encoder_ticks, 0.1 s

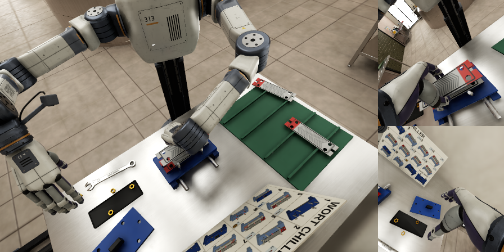R joints 85 61 -65 87 84 -73 3, 624 -349 293, 0 0 -100, 93 37 0, 96, tips 15 -12 123, 21 106 124, 4 106 125, -13 107 122, -28 104 102. L joints 86 2 -96 57 126 -92 -105, 507 -54 127, 0 0 -100, 93 37 0, 54, tips 15 -11 124, 24 -80 126, 7 -80 125, -10 -43 55, -22 -42 51. Torso joints 746. Base. Camera 875 -59 745, -57 6 -82, 25 96 -10
3016,2740,1303,3041,3006,1218,2086,96,15,-12,123,21,106,124,4,106,125,-13,107,122,-28,104,102,3032,2073,951,2695,3484,1001,850,54,15,-11,124,24,-80,126,7,-80,125,-10,-43,55,-22,-42,51,746,0,0,2048

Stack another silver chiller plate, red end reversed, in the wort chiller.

3016,2740,1303,3041,3006,1218,2086,96,15,-12,123,21,106,124,4,106,125,-13,107,122,-28,104,102,3022,2074,949,2696,3477,1009,847,39,15,-20,124,24,-76,125,6,-75,124,-10,-44,55,-21,-41,52,746,0,0,2048
